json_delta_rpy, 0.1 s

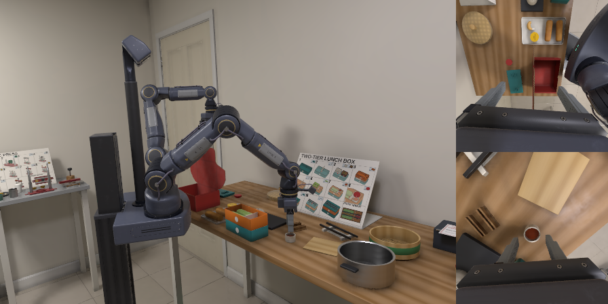R 535 -320 64, 0 0 -100, -33 -94 0, 56. L 354 242 380, 0 0 -100, -94 -35 0, 110. Base. Camera 51 -1419 559, 22 96 -16, 97 -23 -5

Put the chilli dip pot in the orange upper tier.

{"right": {"position": {"x": -0.2, "y": 0.0, "z": -10.2}, "grip": 0.48}}
